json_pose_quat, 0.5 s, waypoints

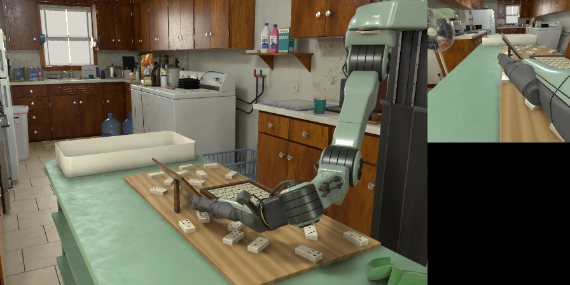R 679 344 35, 64 -14 -76, 1 -98 19, 33, tips 69 124 89, 34 168 120, 6 184 122, -23 174 117. Camera 816 1125 446, -20 -95 -22, -98 21 0
{"arm": {"position": [0.679, 0.344, 0.035], "rotation": [0.087, 0.937, 0.037, 0.336], "gripper": 0.033, "thumb": [0.069, 0.124, 0.089], "index": [0.034, 0.168, 0.120], "middle": [0.006, 0.184, 0.122], "ring": [-0.023, 0.174, 0.117]}}

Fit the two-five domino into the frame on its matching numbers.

{"arm": {"position": [0.713, 0.292, 0.025], "rotation": [0.131, 0.929, -0.032, 0.344], "thumb": [0.070, 0.124, 0.089], "index": [0.035, 0.171, 0.116], "ring": [-0.023, 0.174, 0.116]}}
